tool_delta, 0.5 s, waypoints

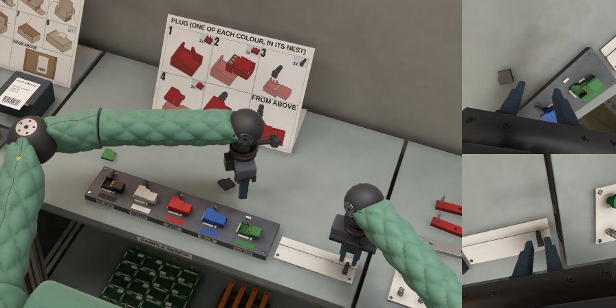R 351 1480 1063, 0 100 0, 93 0 -36, 20. L 90 1450 1256, 0 100 -1, 17 -1 -98, 49. Base. Camera 1532, 3 73 69, 100 -5 0

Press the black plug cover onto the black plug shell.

R500500500500500500500 L485420533501500455501 B500500500
